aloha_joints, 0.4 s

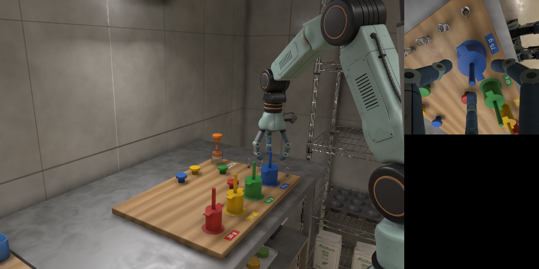R joints 30 12 101 7 57 -159, 394 -221 126, 0 0 -100, -59 81 0, 66, tips 0 -41 146, 36 21 146, -36 21 146. Torso joints 160. Base. Camera -92 721 477, 62 -74 -26, -76 -64 0
[0.516, 0.218, 1.768, 0.114, 0.991, -2.775, 0.47, 0.000, -0.041, 0.146, 0.036, 0.021, 0.146, -0.036, 0.021, 0.146, 0.160, 0.000, 0.000, 0.000]

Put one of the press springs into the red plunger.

[0.522, 0.203, 1.750, 0.113, 1.025, -2.768, 0.31, 0.000, -0.030, 0.146, 0.026, 0.015, 0.146, -0.026, 0.015, 0.146, 0.160, 0.000, 0.000, 0.000]
